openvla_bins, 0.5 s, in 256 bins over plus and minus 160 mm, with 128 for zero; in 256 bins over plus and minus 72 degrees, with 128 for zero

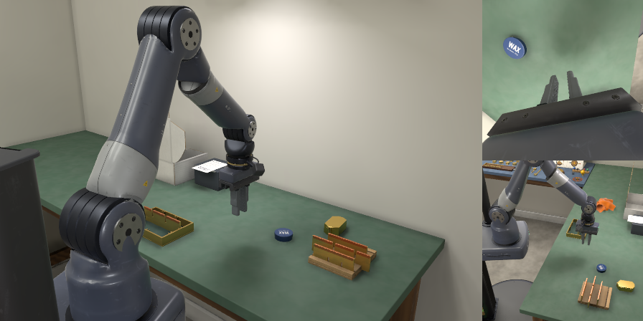R -4 128 1141, 0 95 32, -64 25 -73, 20. Base. Camera 1412, 0 -95 -32

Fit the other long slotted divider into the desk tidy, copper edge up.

220 139 95 128 128 128 47 128 128 128
